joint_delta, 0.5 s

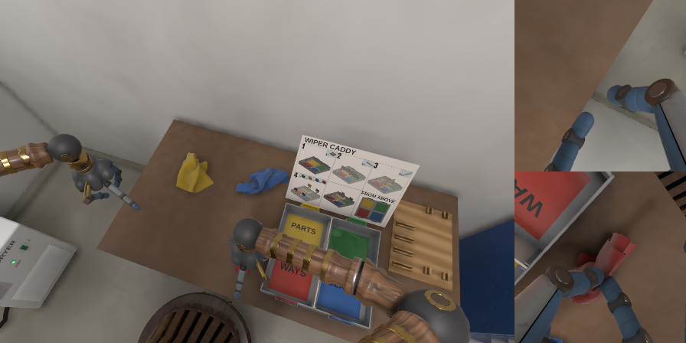R joints 55 70 -128 123 51 -73 -8, 436 -177 109, 0 0 -100, 0 100 0, 0, tips 0 -7 178, 129 0 171, 2 10 179, -116 0 177. L joints 82 69 -116 116 59 -78 27, 498 402 147, -1 0 -100, -97 25 1, 30, tips 0 25 179, 146 0 157, 0 -25 179, -144 0 159. Torso joints 590. Base. Camera 257 -259 1090, 45 15 -88, 31 -95 0

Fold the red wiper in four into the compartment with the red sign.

R536515477495496529469500t500527480i501500499m498459466r500500500 L500500500500500500500501t500500500i500500500m500500500r497500498 B500500500
